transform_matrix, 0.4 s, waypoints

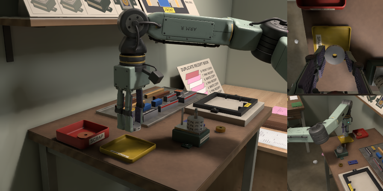R 719 6 83, 0 0 -100, 5 -100 0, 43. Camera 260 530 348, 60 -75 -27, -78 -63 1
matrix: 0.999 0.050 0.001 0.719 0.050 -0.999 -0.001 0.006 0.001 0.001 -1.000 0.083; gripper: 0.043

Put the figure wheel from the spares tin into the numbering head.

matrix: 0.998 0.059 0.003 0.682 0.059 -0.998 0.000 -0.053 0.003 0.000 -1.000 0.134; gripper: 0.034
